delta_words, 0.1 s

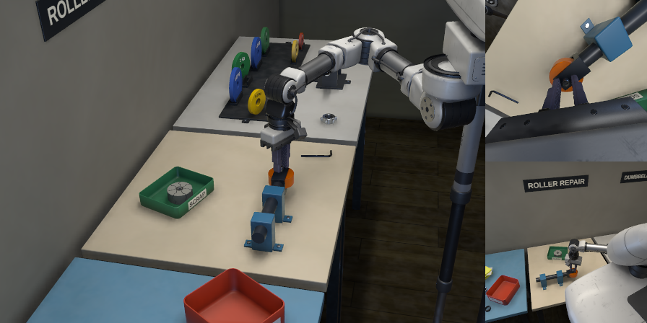R 62 880 1433, -1 100 0, -69 -1 -72, 21. Base. Camera 984, -2 52 86, 100 5 0

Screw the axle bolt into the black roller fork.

R right 0 ccw 30 B500500500
